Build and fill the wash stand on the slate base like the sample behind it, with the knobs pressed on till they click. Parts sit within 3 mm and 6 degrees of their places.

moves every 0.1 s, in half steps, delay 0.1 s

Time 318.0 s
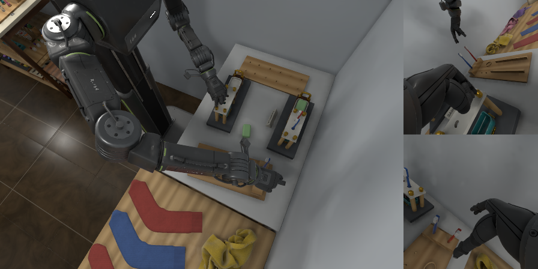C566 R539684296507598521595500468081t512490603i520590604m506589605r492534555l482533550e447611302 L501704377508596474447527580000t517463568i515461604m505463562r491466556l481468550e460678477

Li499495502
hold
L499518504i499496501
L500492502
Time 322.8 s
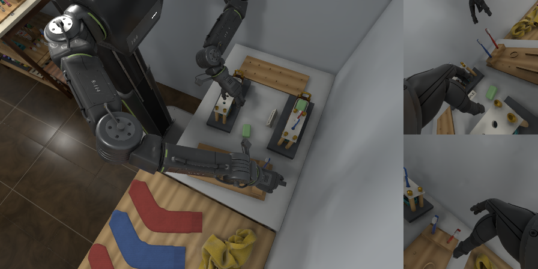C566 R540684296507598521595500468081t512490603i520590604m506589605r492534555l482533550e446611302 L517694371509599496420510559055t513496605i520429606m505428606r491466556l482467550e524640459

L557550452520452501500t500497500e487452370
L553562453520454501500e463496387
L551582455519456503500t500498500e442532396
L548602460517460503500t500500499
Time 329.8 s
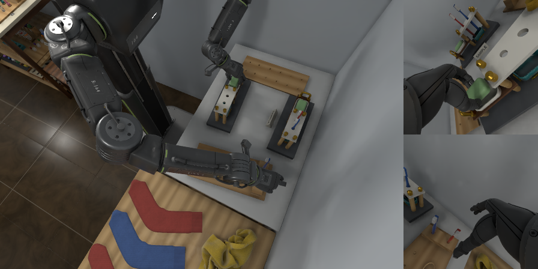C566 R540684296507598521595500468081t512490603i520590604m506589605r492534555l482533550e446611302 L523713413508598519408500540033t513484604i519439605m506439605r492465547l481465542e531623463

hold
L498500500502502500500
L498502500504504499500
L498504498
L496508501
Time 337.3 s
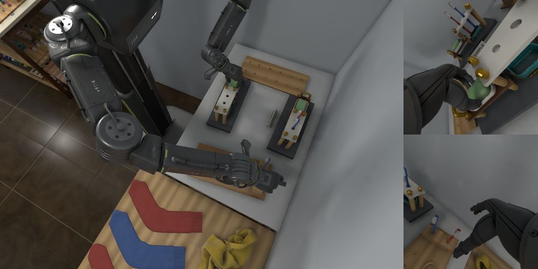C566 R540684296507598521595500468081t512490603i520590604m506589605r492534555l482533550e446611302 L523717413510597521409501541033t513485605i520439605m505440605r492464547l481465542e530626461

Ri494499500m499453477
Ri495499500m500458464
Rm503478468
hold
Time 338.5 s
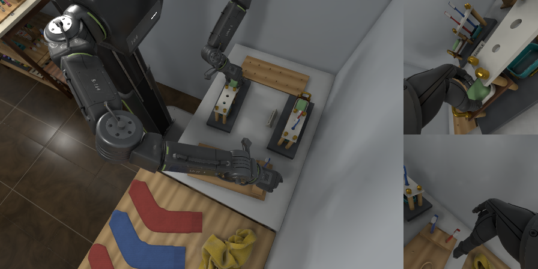C566 R540684296505599516595500468061t512489603i513589604m505536563r492534555l482533550e447609302 L523718413510597521409501540036t513487605i520439605m505438606r492464547l481465542e530626461

R502520514473500509500t500502501i500498501 L500480500t500505500i500493500m500494500r500501501l500500501
R502522510479500508500t500508501i500492501 L502466502498498500500t500503499i500492500l501502502e507476505
R499524508485500505500t500512501i500489501 L507458505t500501500i500496500r500502505l500501503e511460504
R497518505t500511501i500488501 L525458506494492501500i500499500r500501504l501502503e511458514
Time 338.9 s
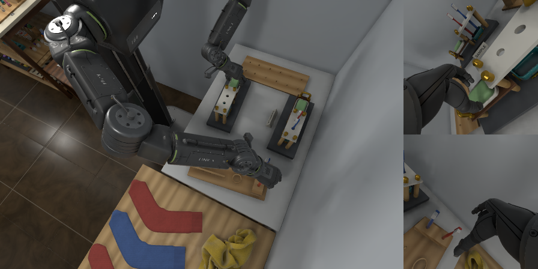C566 R540688297501600503595500468054t512493604i513583605m505536563r492534555l482533550e451607305 L523714413510597520408501540046t513490604i519432605m505432606r492465548l482466544e530625462

R497512505i500488500 L550466510492486501500t500502500i500498500m500497500l501501504e509460527
R496506503t500504499i500488500 L581476513490478502500t500502500r500500502e505468540
Rt500504499i500490500 L606484517486472502500l500500502e502472546
Rt500507499i500489500 L623490518482468503500r500500502l500500502e497486553
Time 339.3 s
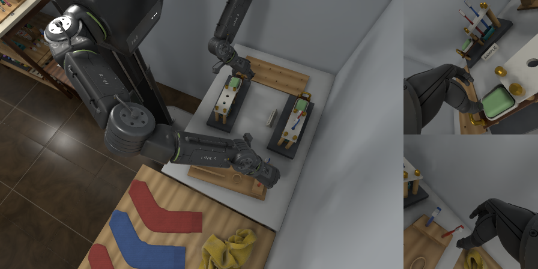C566 R540690297500600501595500468035t512504605i513567605m505536563r492534555l482533550e453608306 L532709414507598517405501532050t513492605i520430605m505430606r492466552l482468548e532618466

Rt500509500i500495500 L629496521480464503500e493502554
Rt500509500i500495500 L630502523480464503500r500500502
Rt500510500 L628508523482464503500
Rt500502499i500494499l500500499 L613514520484470503500
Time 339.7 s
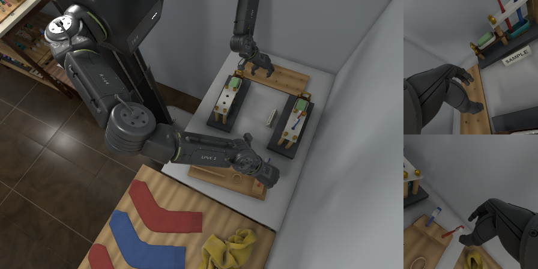C566 R540690297500600500595500468021t512514605i513560606m505536562r492534555l482533550e453608306 L554709417502600507401501512050t512492605i520429605m505429606r492466554l482468549e531617475

Rt501506499i501491498m500500498r500500498l500500498 L594518515488474502500r500500501
Rt500503500i499500500m500501500r500499500l500499500 L564520510492482499500
Rt500504500i500499500l500500501 L538520508494488499500
Rt499500500i499504501m500500501r500500501 L517514503
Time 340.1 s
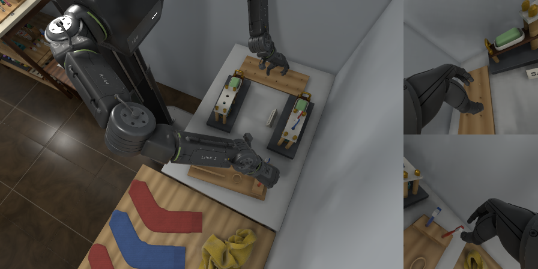C566 R540690297500600500595500468013t513520604i513555605m505537562r492533555l482532549e453608306 L570712419500600501400500497050t512492605i520429605m505429606r492466555l482468550e531619475

Rt500501500
hold
Ri500501500
hold
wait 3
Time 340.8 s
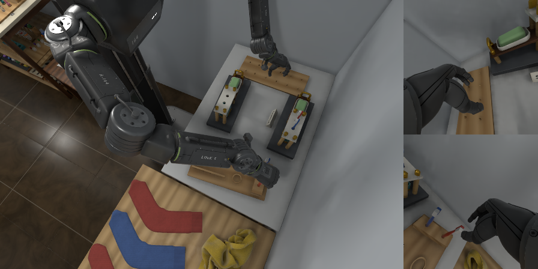C566 R540690297500600500595500468013t513521604i513558605m505536562r492534555l482533550e453608306 L571713419500600499400500496050t512492605i520429605m505429606r492466555l482468550e530621475

L496498501
R494500501
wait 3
R499506504500498500500
R499514504500496500500
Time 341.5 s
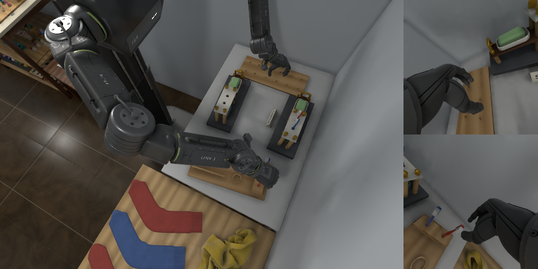C566 R540691297500600500595500468013t513521604i513558605m505536562r492534555l482533550e453608306 L571713419500600499400500496050t512492605i520429605m505429606r492466555l482468550e530621475

R499526504
R496534503
R496536503
R496530503500498498500
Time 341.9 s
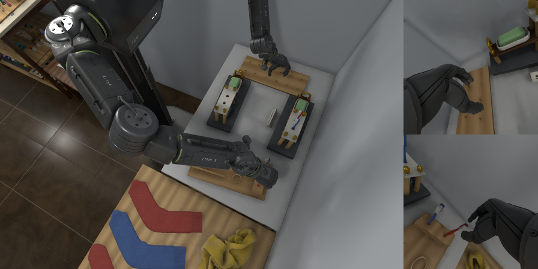C566 R540695297500600501595500469013t513521604i513558605m505536562r492534555l482533550e453611307 L571713419500600499400500496050t512492605i520429605m505429606r492466555l482468550e530621475

R496520503
hold
hold
Rt500503500i500497500
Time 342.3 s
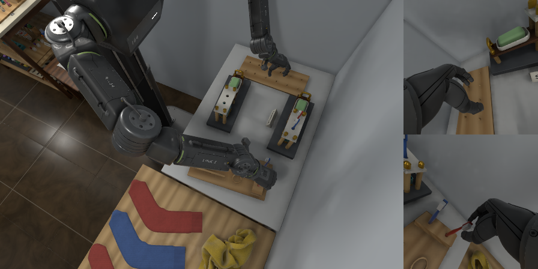C566 R540699297501600501595500470013t513521604i513558605m505536562r492534555l482533550e454614307 L571713419500600499400500496050t512492605i520429605m505429606r492466555l482468550e530621475

Rt500505500i500495500
Ri500495500
Rt500504500i500494500
Rt500504500i501494500
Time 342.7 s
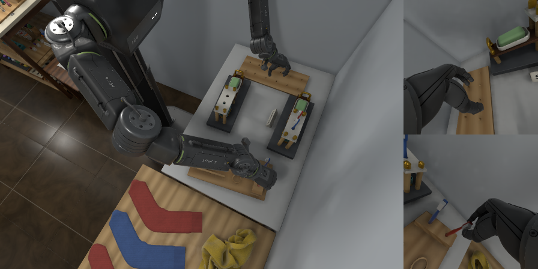C566 R540699297501600500595500470007t513526604i513553606m505536562r492534555l482533550e454614307 L571713419500600499400500496050t512492605i520429605m505429606r492466555l482468550e530621475

Rt500504500i501494500
Rt500502499i501496499
Rt501506498i501493497m500500498r500500498l500500498
Rm500500497
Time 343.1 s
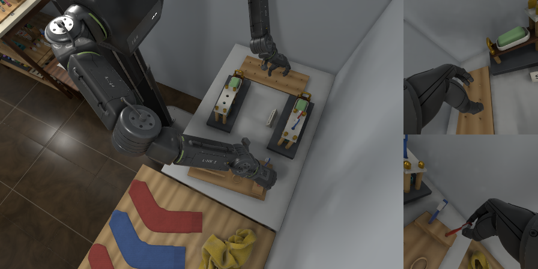C566 R540699297501600500595500470004t513526605i514549606m505536562r492534555l482533550e454614307 L571713419500600499400500496050t512492605i520429605m505429606r492466555l482468550e530621475

Rt501509498i501493498r500500497l501500498
Rm500500497l501500498
hold
Rt500507498m500500497r500500498l500500498
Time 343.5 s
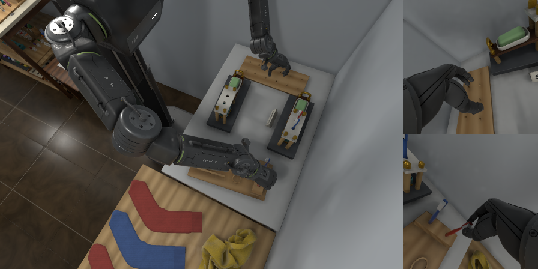C566 R540699297501600500595500470003t513527605i514550606m505537559r492534552l482533547e454614307 L571713419500600499400500496050t512492605i520429605m505429606r492466555l482468550e530621475

hold
hold
R496488503
R496474503e491496493
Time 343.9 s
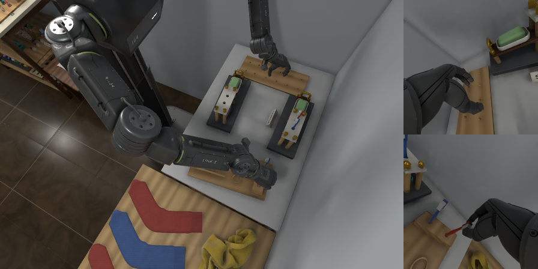C566 R540699297501600500595500470003t513527605i514550606m505537556r492534551l482533546e454614307 L571713419500600499400500496050t512492605i520429605m505429606r492466555l482468550e530621475

R496450503e486486486
R496430503
R495418507
R492416515500502500500
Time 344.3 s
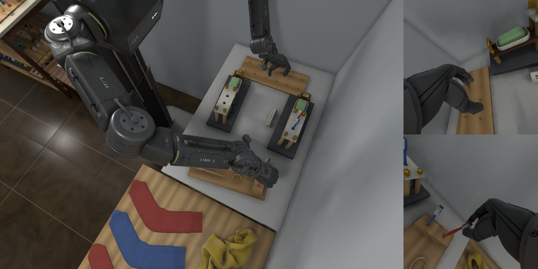C566 R540690297501600500595499470003t513527605i514550606m505537556r492533551l482533546e452611305 L571713419500600499400500496050t512492605i520429605m505429606r492466555l482468550e530621475

R486424539
R480434564t502507498r500501499l500501499
R471442592500502502500
R466448611500504502500e493462497
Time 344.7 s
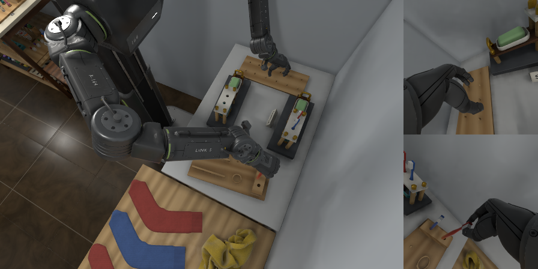C566 R538678304501600500595499469003t513527604i514550606m505537556r492534550l482534545e448604302 L571713419500600500400500496050t512492605i520429605m505429606r492466555l482468550e530621475

R462452624e500464502
R461458630500504500500
R461462632500504500500
R461466632
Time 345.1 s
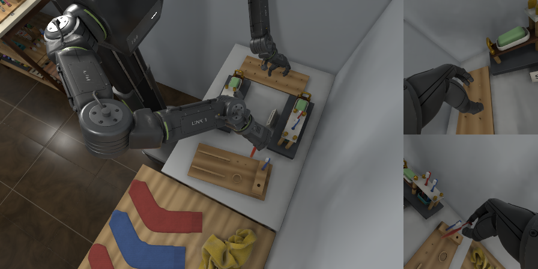C566 R532670327501600500594499467003t514527604i514550606m505537556r492534550l482534545e447597302 L571713419500600499400500496050t512492605i520429605m505429606r492466555l482468550e530621475

R461468632500504502500e534482523
R459472632500504502500e544482531
R458476635502504502500e556472545
R458480635500504502500e561478551
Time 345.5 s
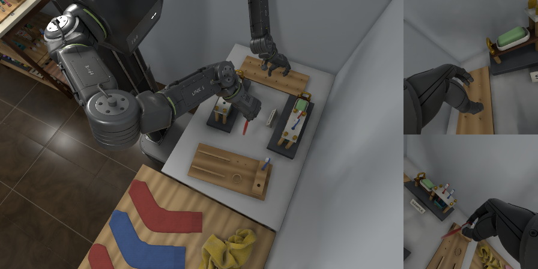C566 R526665346500600500594499465003t514527604i514550606m505537556r492534550l482534545e451595305 L571713419500600500400500496050t512492605i520429605m505429606r492466555l482468550e530621474

R459480634500504502500e567464564 L498498500
R459484634500504502500e575450587
R459488632500504500500e574432601
R459496629500504500500e571450608
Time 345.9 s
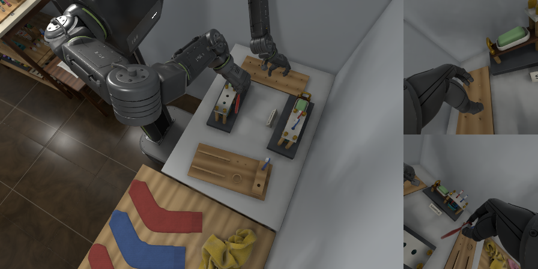C566 R520662369500600500593500462003t514527604i514550606m505537556r492534550l482534545e462589315 L571713419500600500400500496050t512492605i520429605m505429606r492466555l482468550e530621474

R461504618e562472603
R466512601e551480597
R475522571502502502500e537494575
R485528543
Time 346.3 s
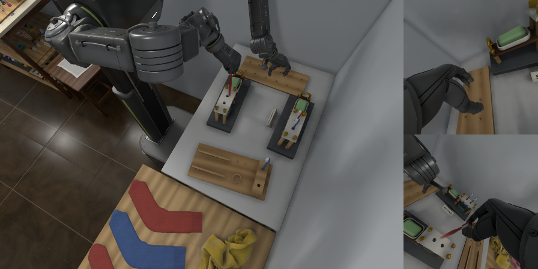C566 R514663389500600500592500461003t514527604i514550606m505537556r492534550l482534545e473581333 L571713419500600499400500496050t512492605i520429605m505429606r492466555l482468550e530621474

R491524518
R495518505
R496510499500500500500
hold
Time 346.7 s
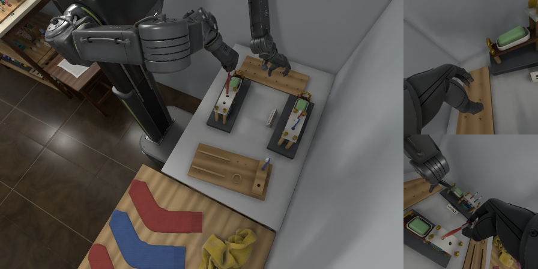C566 R513667392499600500592501460003t514527604i514550606m505537556r492534550l482534545e476583339 L571713419500600499400500496050t512492605i520429605m505429606r492466555l482468550e531621474

hold
hold
hold
hold
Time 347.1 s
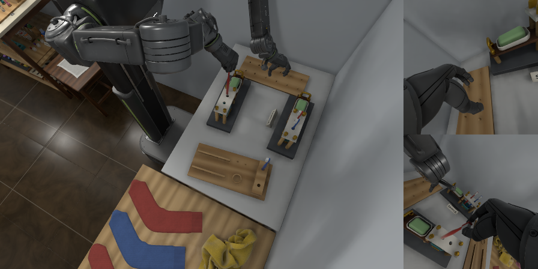C566 R513667392499600500592501460003t514527604i514550606m505537556r492534550l482534545e477583339 L571713419500600499400500496050t512492605i520429605m505429606r492466555l482468550e530621474

hold
hold
hold
R497498496
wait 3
